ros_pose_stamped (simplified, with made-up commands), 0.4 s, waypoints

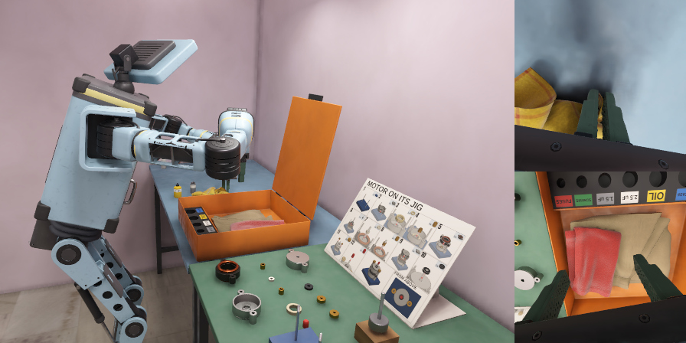R 438 -177 261, 0 0 -100, -19 98 0, 81. L 549 316 19, 1 0 -100, 98 -21 1, 7. Base. Camera 52 -1368 642, 35 89 -28, 93 -36 5
right_pose: {position: {x: 0.4377, y: -0.1771, z: 0.2611}, orientation: {x: 0.094, y: -0.996, z: 0.001, w: 0.001}}
right_gripper: {position: 0.0810}
left_pose: {position: {x: 0.5494, y: 0.3158, z: 0.0187}, orientation: {x: 0.779, y: 0.627, z: 0.002, w: 0.002}}
left_gripper: {position: 0.0074}
base: {forward: 0.0000, left: 0.0000, turn_left: 0.000}

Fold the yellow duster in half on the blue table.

right_pose: {position: {x: 0.4378, y: -0.1773, z: 0.2614}, orientation: {x: 0.094, y: -0.996, z: 0.001, w: 0.001}}
left_pose: {position: {x: 0.5499, y: 0.3186, z: 0.0186}, orientation: {x: 0.779, y: 0.627, z: 0.002, w: 0.002}}
left_gripper: {position: 0.0044}
base: {forward: 0.0000, left: 0.0001, turn_left: 0.000}
